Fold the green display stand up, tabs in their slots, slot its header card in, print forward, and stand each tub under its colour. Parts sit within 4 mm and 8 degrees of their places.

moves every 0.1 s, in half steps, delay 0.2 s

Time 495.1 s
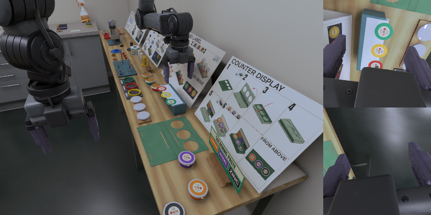C536 R447582326500600500406500465094e387485357 L514595428500600500406500465094e476552510

hold
B500499501
B501497505
B502495510
B502492516
B503488521
B504485525
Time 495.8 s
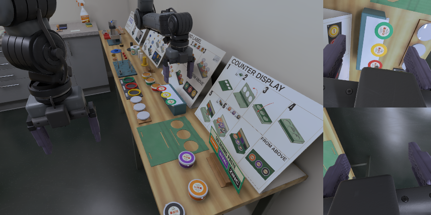C536 R448582325500600500407500463094e389485355 L513595429500600500407500463094e473552510

B504483530
B505481535
B506479539
B507476544
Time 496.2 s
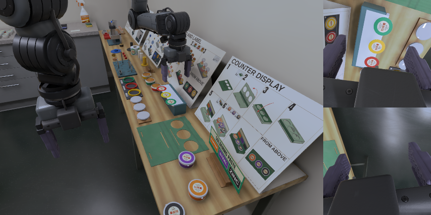C536 R455582324500600500410500456094e393485348 L511595432500600500410500456094e463552510

B508473548
B509471552
B509469556
B510467560
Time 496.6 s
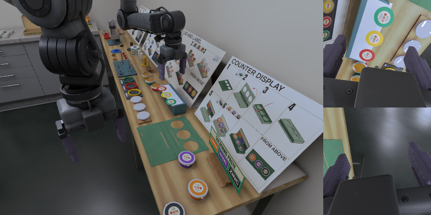C536 R466583322500600500417500444094e402485337 L506595438500600500417500444094e447552507

B511465564
B511464567
B512463569
B512461572
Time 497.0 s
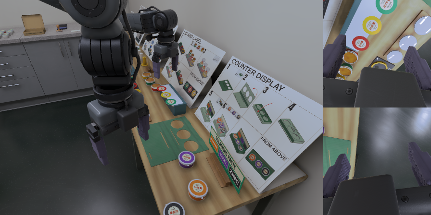C536 R479583322500600500428500431094e412485328 L500595443500600500428500431094e433552503

B513459576
B514457578
B514456579
B514456581
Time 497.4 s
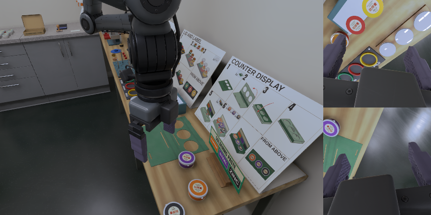C536 R497583326500600500445500417094e430485317 L490595448500600500445500417094e412552492

B514456582
B515455583
B515454584
B515454585
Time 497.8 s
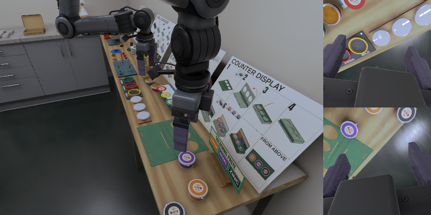C536 R517583337500600500470500404094e459485308 L477595452500600500470500405094e387552469

B515454585
B515454584
B515454584
B515455583
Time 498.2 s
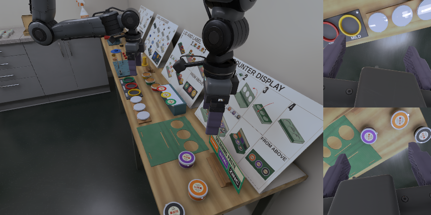C536 R532583351500600500496500400094e484485308 L464595452500600500496500400094e372552444

B515455582
B514456581
B514457580
B514458578
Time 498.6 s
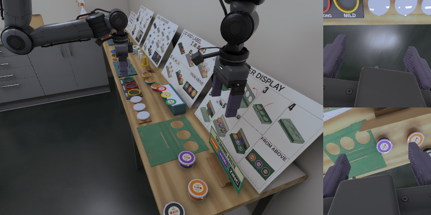C536 R543583366500600500519500402094e502485312 L453595449500600500519500402094e366552425

B513459576
B512460573
B512461570
B512463567
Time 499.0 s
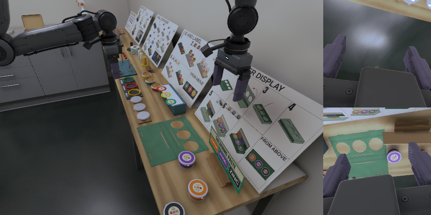C536 R550582386500600500544500410094e527485325 L441595442500600500544500410094e364552393

B511465564
B510467560
B509469557
B508471553
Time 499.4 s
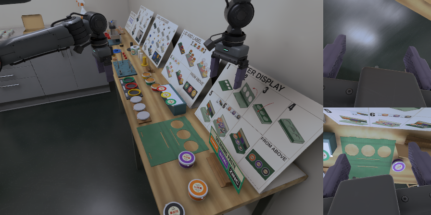C536 R552582403500600500562500421094e541485338 L434595435500600500562500421094e368552372

B508473549
B507476544
B506478540
B505480536
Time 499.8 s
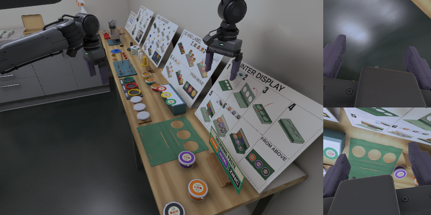C536 R551582415500600500573500432094e550485349 L429595429500600500573500432094e374552357

B505483531
B504486526
B503488521
B502491516
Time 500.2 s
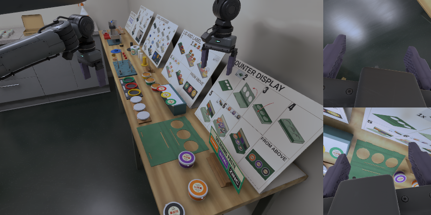C536 R549582423500600500580500439094e554485356 L427595425500600500579500439094e378552349

B502494511
B501497506
hold
hold
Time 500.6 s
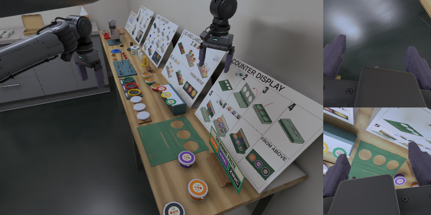C536 R548582427500600500583500444094e557485360 L426595422500600500583500444094e381552344

hold
hold
L503500501
L513498505504502498500
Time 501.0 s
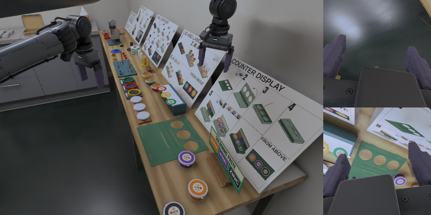C536 R548582427500600500583500444094e557485360 L426595422500600500583500444094e381552344

L535496515507506497500
L562492525512508492500
L590484534518512487500
L617476535523516483500e519514546
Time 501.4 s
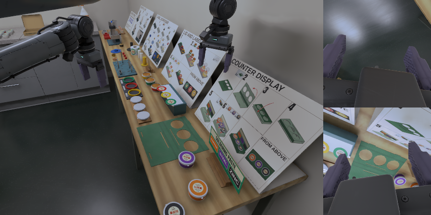C536 R548583427500600500583500444094e557485360 L431595424502600504581501441094e381553348

L639470531526520479500e525514555
L659462522528524474500e524512566
L671454508529528472500e523508575
L676450486525532469500
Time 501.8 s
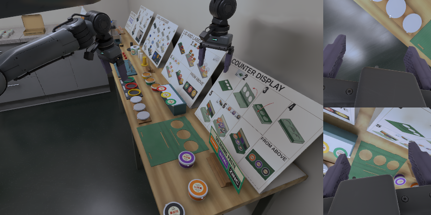C536 R548582427500600500583500444094e557485360 L458589431517596520573502431094e385556361

L674452463523536468500
L661460438518538468500e523494589
L639474419514540472500e522488591
L613492405507542477500e522482587
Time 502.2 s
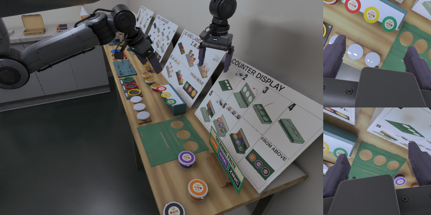C536 R548582427500600500583500444094e557485360 L496579426544585530554502416094e391556381

L583514397501542484500e519478581
L549534401497540493500e516474578
L519548410493538499500e514470575
L495558426492534506500e509468568
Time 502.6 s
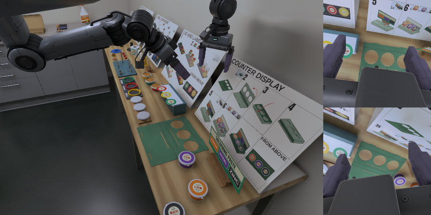C536 R548583427500600500583500444094e557485360 L518579406562576518527500404094e396551400

L474566442490528511500e508466562
L463564457489522514500e505468555
L457558473491516515500e505472544
L460548485493512514500e504476533
